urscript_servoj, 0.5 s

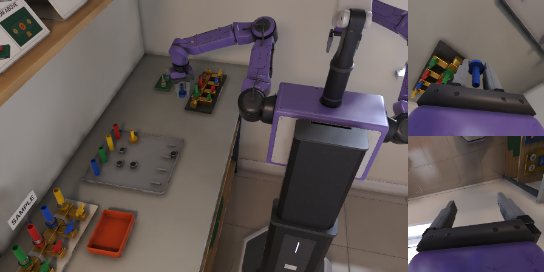R joints 136 10 54 68 106 107 -171, 544 -59 291, 0 0 -100, 0 100 0, 94. L joints 123 -4 -80 114 86 -84 -48, 275 575 142, -1 0 -100, -49 87 1, 34. Torso joints 736. Base. Camera -910 156 1046, 71 19 -68, 26 -97 -1
servoj([2.3650, 0.1750, 0.9477, 1.1929, 1.8476, 1.8725, -2.9902]) # right
rq_move(0) # right
servoj([2.1401, -0.0727, -1.3935, 1.9881, 1.4985, -1.4725, -0.8429]) # left
rq_move(162) # left
set_torso([0.736])
set_base([0.000, 0.000, 0.0000])

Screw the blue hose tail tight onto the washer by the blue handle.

servoj([2.3654, 0.1748, 0.9478, 1.1915, 1.8479, 1.8740, -2.9916]) # right
servoj([2.1004, -0.1133, -1.2493, 1.6488, 1.4990, -1.5603, -0.1914]) # left
rq_move(189) # left
set_base([0.000, 0.000, -0.0002])
